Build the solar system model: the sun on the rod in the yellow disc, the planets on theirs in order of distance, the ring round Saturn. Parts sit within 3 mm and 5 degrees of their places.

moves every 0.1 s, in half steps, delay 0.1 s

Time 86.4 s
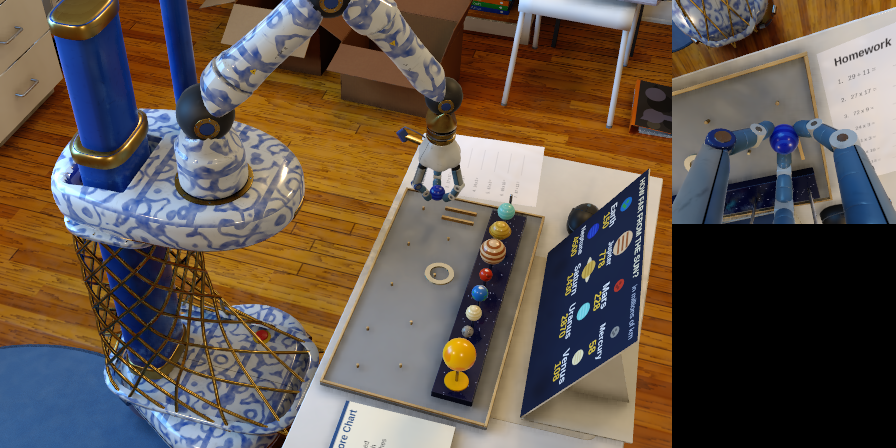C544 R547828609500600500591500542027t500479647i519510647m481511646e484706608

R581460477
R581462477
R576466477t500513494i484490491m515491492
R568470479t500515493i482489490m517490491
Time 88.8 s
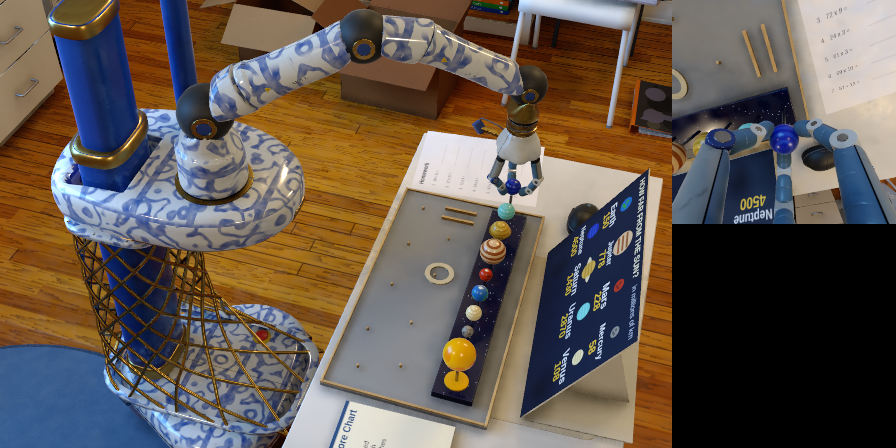C544 R580818600500600500590500543027t500479646i518510647m481511646e497725603

R494510501
R494512501
R494512501
R494512501t500512495i485490492m514491493
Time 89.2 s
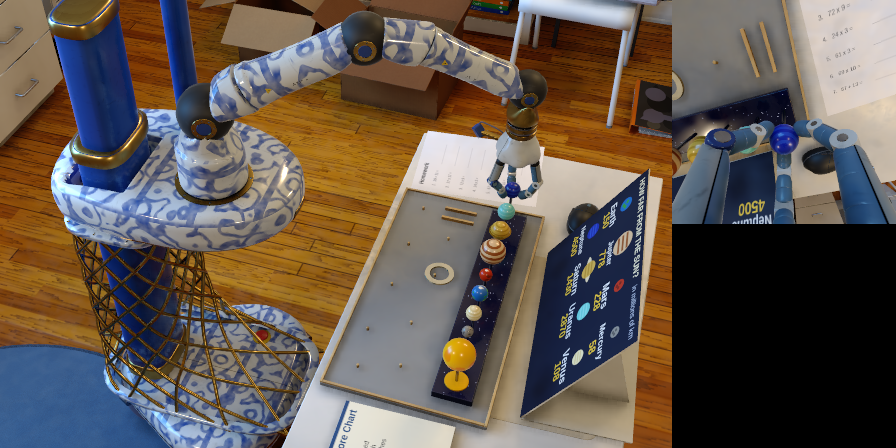C544 R580820600500600500590500543027t500479646i518510647m481511646e498726603

R494512501i486491493m513492494
R494512501
R494510501
R494510501
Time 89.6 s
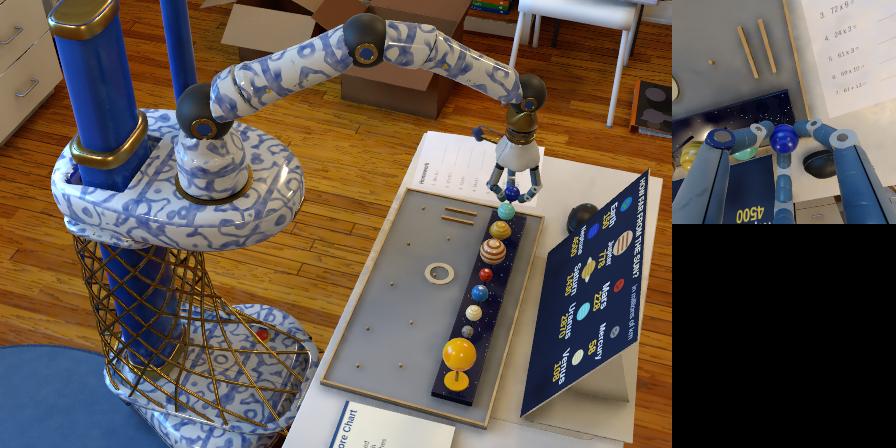C544 R580823600500600500590500543027t500479646i518510647m481511646e499727603

R494512501
R494510501
hold
Rt500513495i484490492m515491493
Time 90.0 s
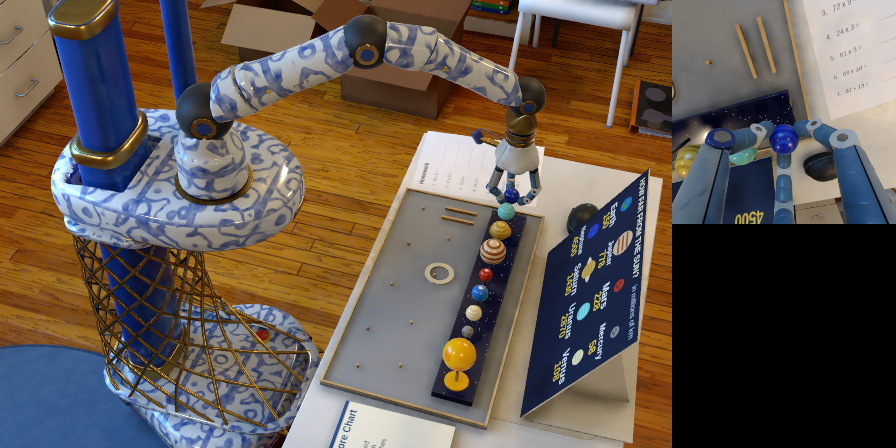C544 R580824600500600500590500543026t500479646i518510647m481511646e499727603

Rt500514494i482489491m517490492
Rt500516493i480488489m518489490
Rt500508497i490494496m509494496
R494502501t500499500i500500501m500500501
R494500501i501501500m499501500
Rt500499500i501501500m499501500
R494492501t500498500i502501499m498501499
R494480501t500497500m498501500
R486466496500502500500t500492500i507504500m493504500
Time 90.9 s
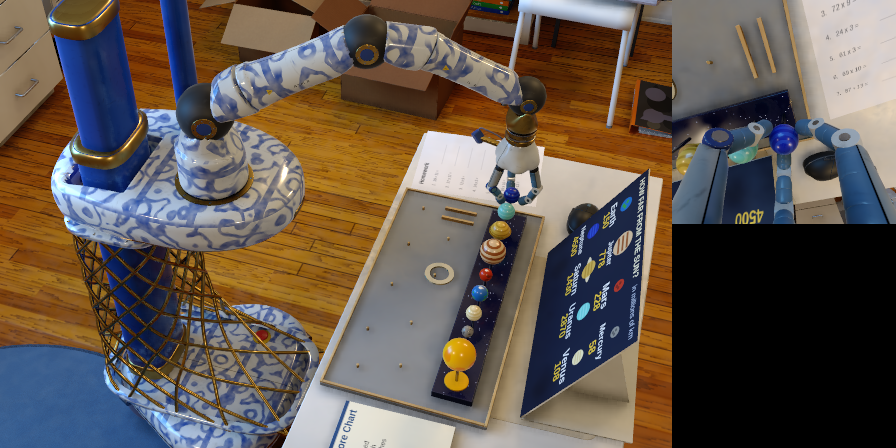C544 R580823600500600500590500543032t500476647i521512647m479512646e499727603

R477450487500504500500t500487500i511507500m489507500
R461448471500506500500t500486500i513508500m487507500
R439462451500510500500m491505500
R425482436500512500500
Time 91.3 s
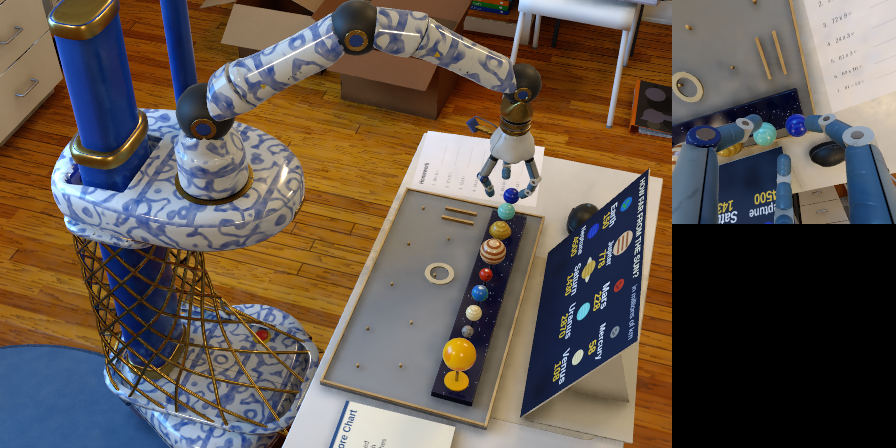C544 R575814595500600500592500539060t500462647i532519647m467519647e494719601

R418498428500514500500
R418506428498516501500e491494471
R421510429498516501500e496500472
R423520433500516500500e503508469
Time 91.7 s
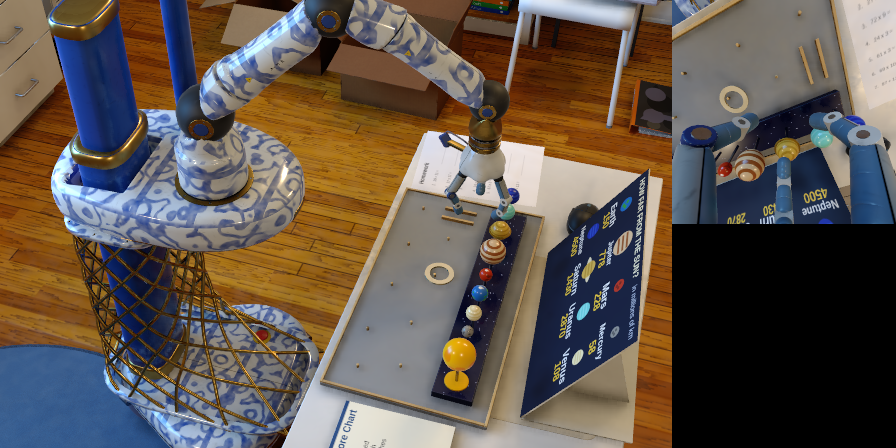C544 R558813580501600500596499529066t500459647i535520647m464520647e484706596

R425538434501518502500e515518465
R436556446499516503500e529534466
R454572461498516501500
R469576476500514500500
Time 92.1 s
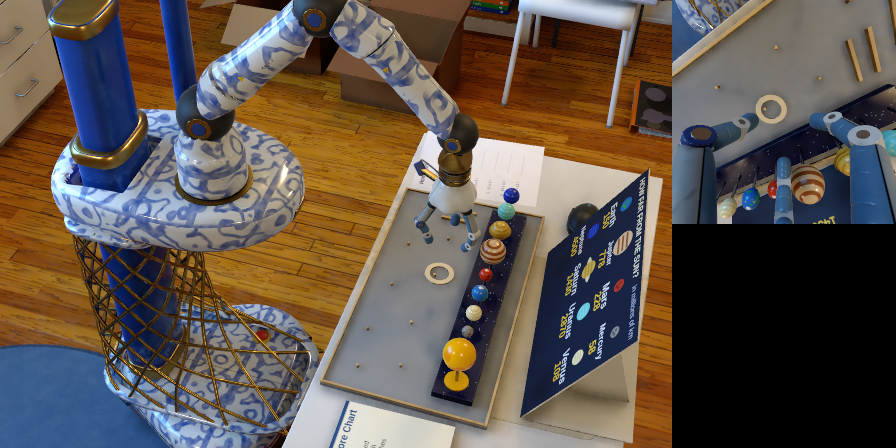C544 R543822567500600500599500517066t500459647i535520647m464521647e480703591

R482568487500512500500
R493552495500508500500
R496536500
R496520502
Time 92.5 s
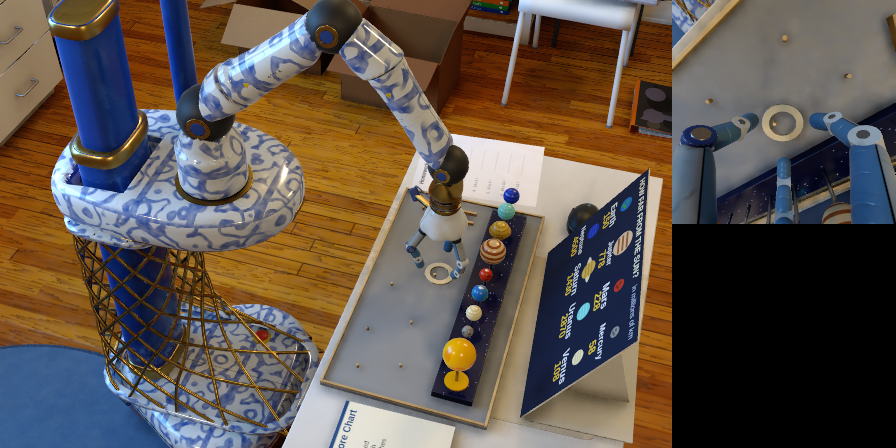C544 R540836564500600500600500509066t500459647i535520647m464521647e485709587

hold
hold
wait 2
R497502499
R496504497
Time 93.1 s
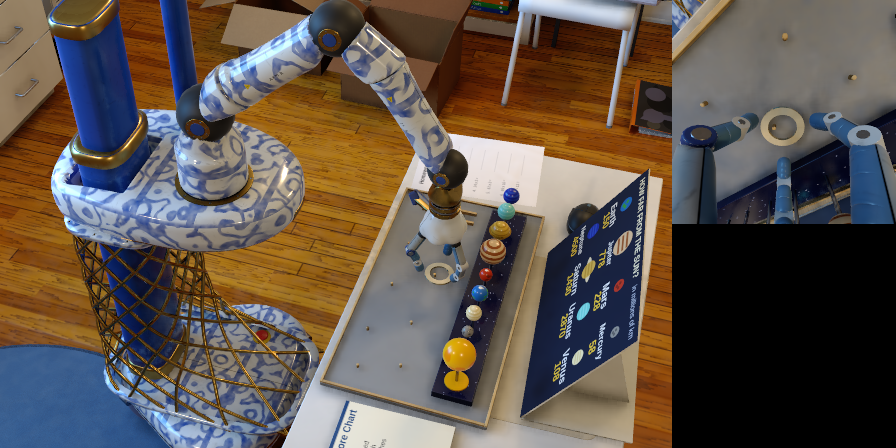C544 R540837564500600500600500509066t500459647i535520647m464521647e486710587

R496508497
R496510500
R496512502
R496512502
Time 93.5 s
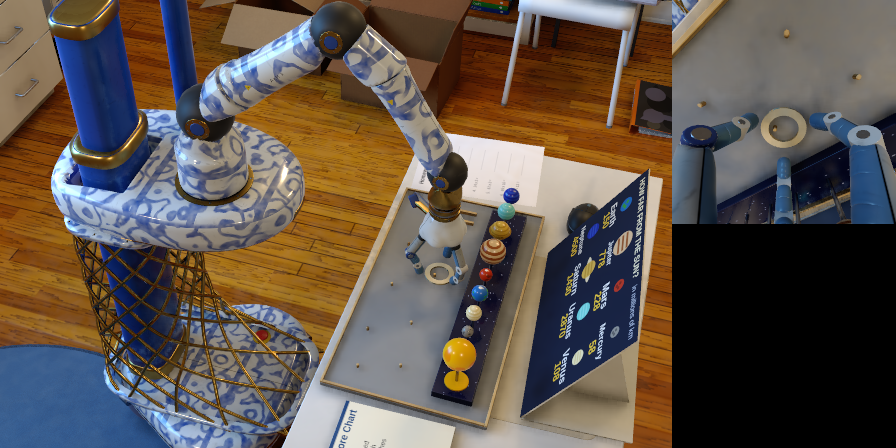C544 R540839564500600500600500510066t500459647i535520647m464521647e487711586

R497510499
R497510499
R498510501
hold
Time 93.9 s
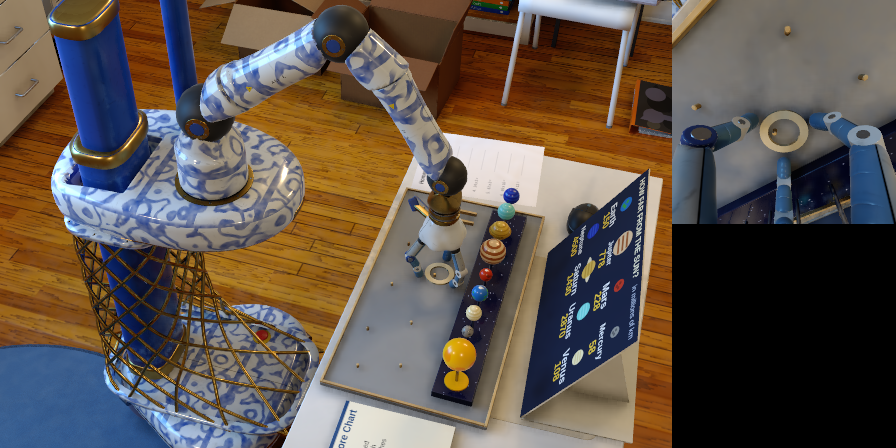C544 R540841564500600500600500510066t500459647i535520647m464520646e487712586

R494500501
hold
R496500502
hold
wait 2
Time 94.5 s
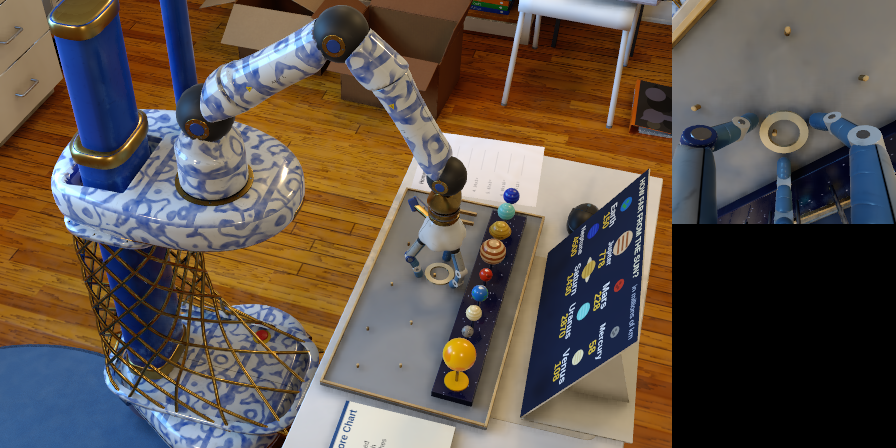C544 R540841564500600500600500510066t500459647i535520647m464521647e488712586

Rt500503500i497498500m502499500
Rt500505500i495497500m504498500
Rt500506500m504498500
Rt500506500i495497500m504498500
Rt500506500i495497500m504498500
Rt500506500i495497500m504498500
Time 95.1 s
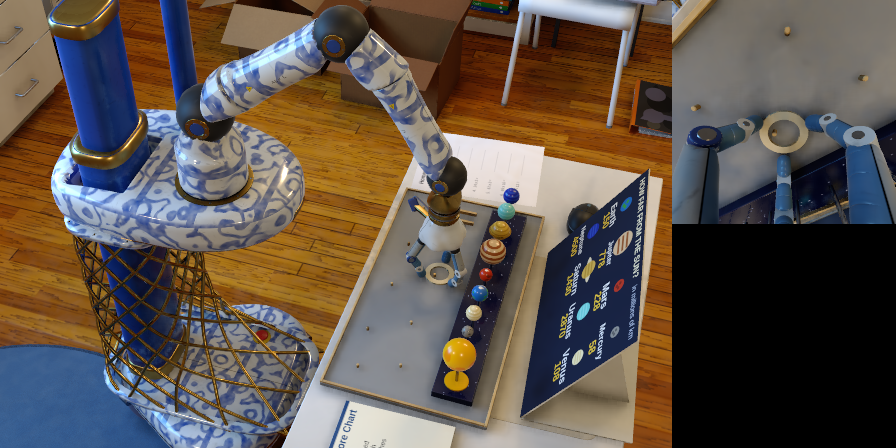C544 R540841564500600500600500510054t500467647i530517647m468518647e488712586

Rt500506500i495497500m504498500
Rt500500499i499500500m504497500
Rt500503499i496498499m503498499
Rt500506498i492495497m507496498
Rt500507498
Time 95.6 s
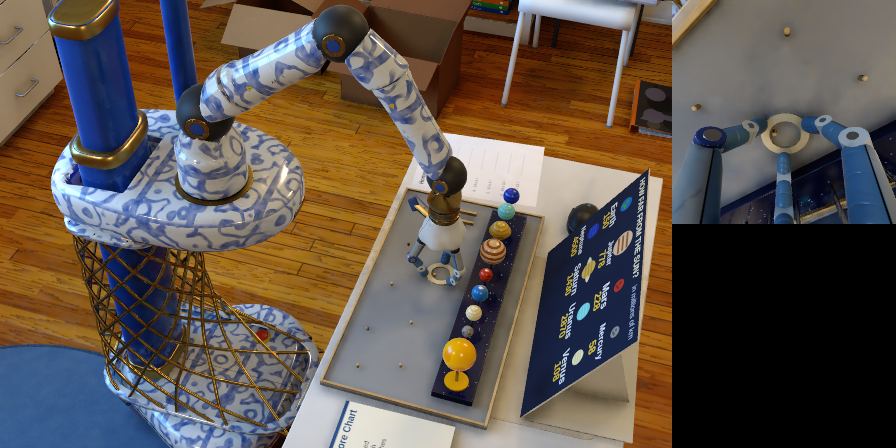C544 R540841564500600500600500510046t500470646i527515647m472516647e487712586

R497494499t500506498i491495497m507496498
R497482499t500506498m508496497
R498460501500498500500i490495496
R499442503500492500500
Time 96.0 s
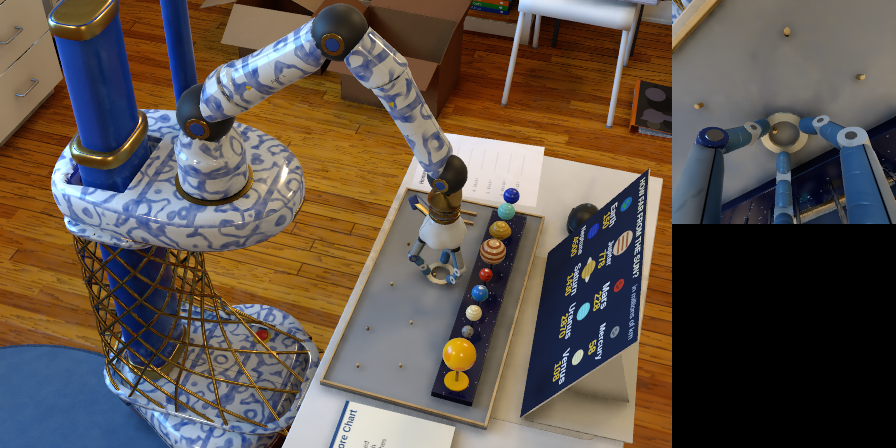C544 R540838564500600500600500510041t500474646i525513646m473515646e485710586

R506426503500484500500
R515416508500480500500
R532416512500474500500
R546424518500472500500
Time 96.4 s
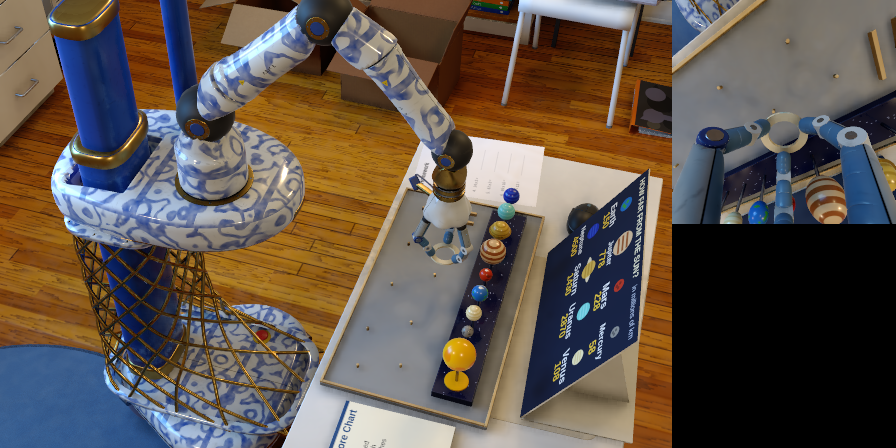C544 R542824565500600500598500519041t500474646i525513646m473515646e480704588

R564444522498472501500
R577464529500470500500
R578484531500470500500
R568498525499474498500
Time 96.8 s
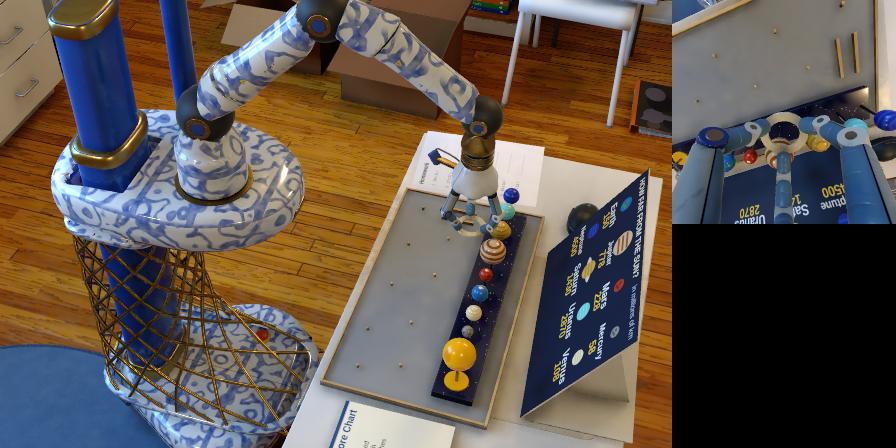C544 R557811569500600500591500540041t500474646i525513646m473515646e482705589

R552512520499476498500
R535522515501480497500
R516524509
R502518504
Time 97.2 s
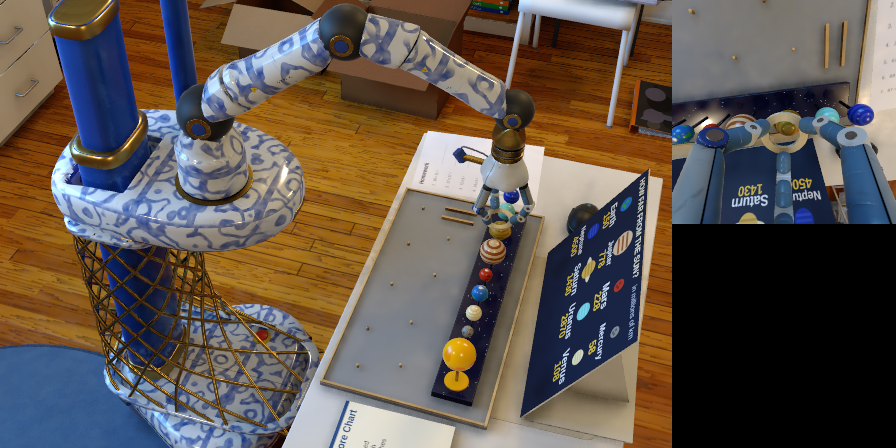C544 R569813573499600500583501556041t500474646i525513646m473515646e490715589

R496510502
R496504500500500500500
hold
hold
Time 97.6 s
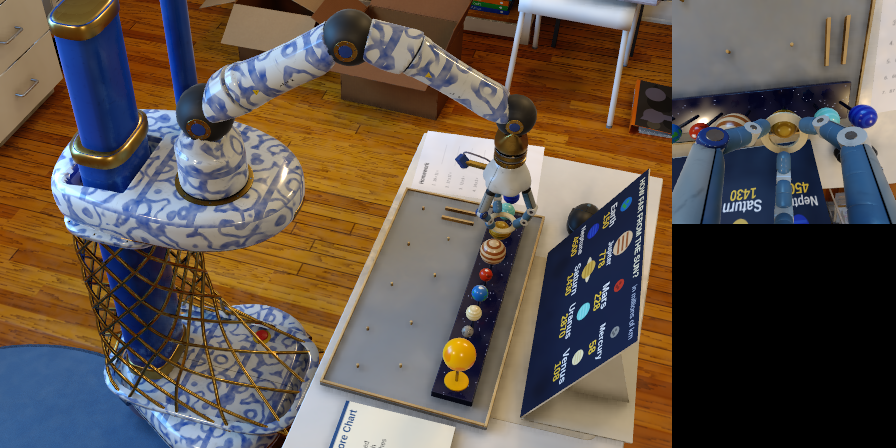C544 R570815574500600500582500557041t500474646i525513646m473515646e491716589

hold
R495504503
R493510504
R493512504
R494510501
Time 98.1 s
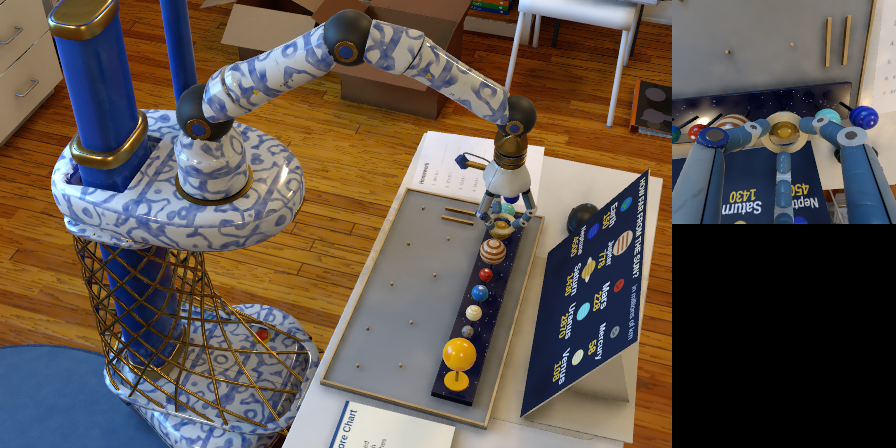C544 R570817574500600500582500557041t500474646i525513646m473515646e491717589

R496510500
R496512500
R496512502
R496510502
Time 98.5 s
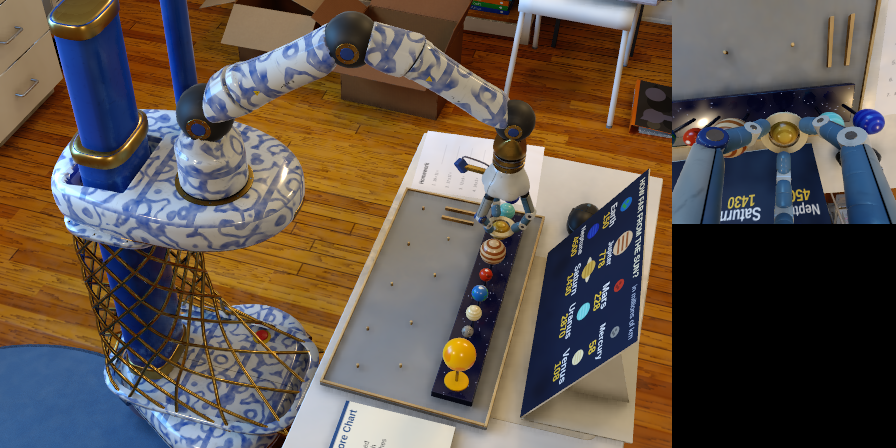C544 R570819574500600500582500557041t500474646i525513646m473515646e492718589

R495510503
R494510501
hold
R496506500
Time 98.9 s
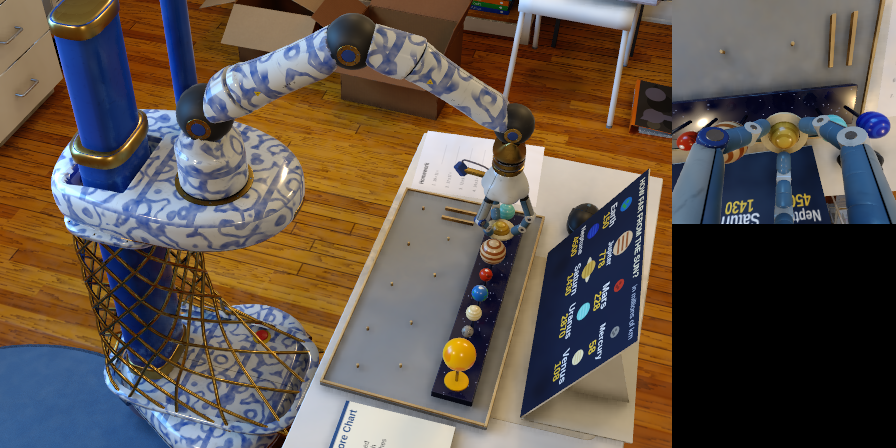C544 R570820574500600500582500557041t500474646i525513646m473515646e493718589

R496500500
hold
hold
hold
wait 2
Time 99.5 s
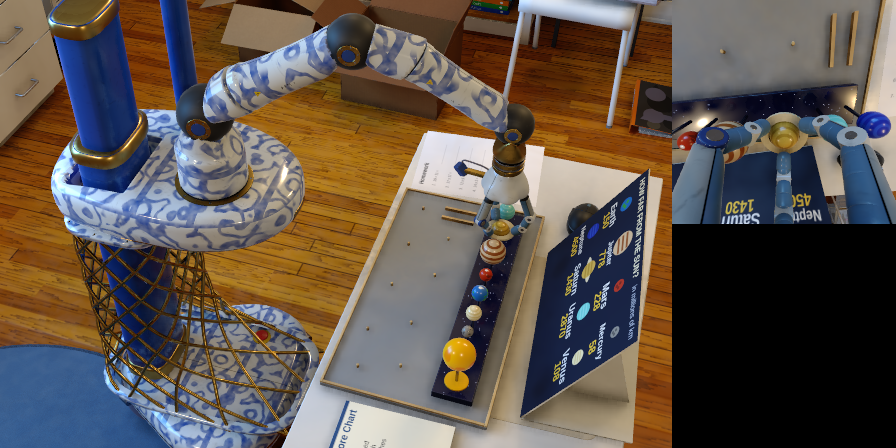C544 R570820574500600500582500557041t500474646i525513646m473515646e492718589

Rt500505499i492497497m508496498
Rt500499500i497500499m503499499
Rt500491500i505504500m497502500
Rt500488501i508506501m494504501
Ri508506501
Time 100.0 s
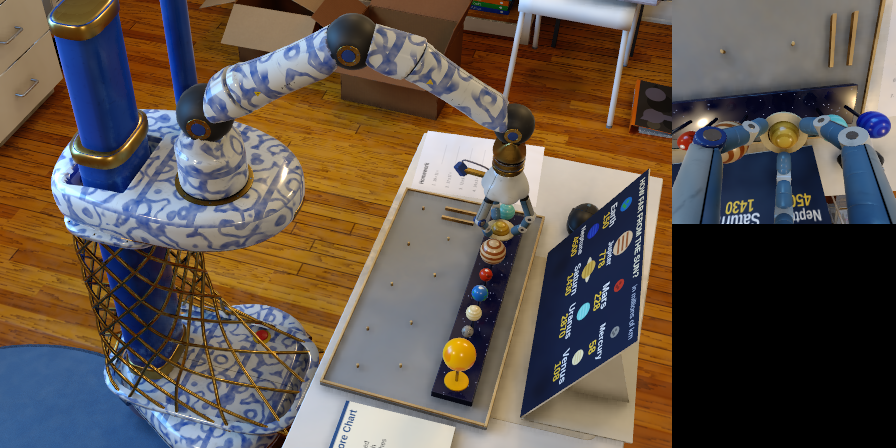C544 R570820574500600500582500557047t500469646i527515646m472516646e492718589

Ri505503500
Rt500499500i502501500
hold
R496496502
R495484503
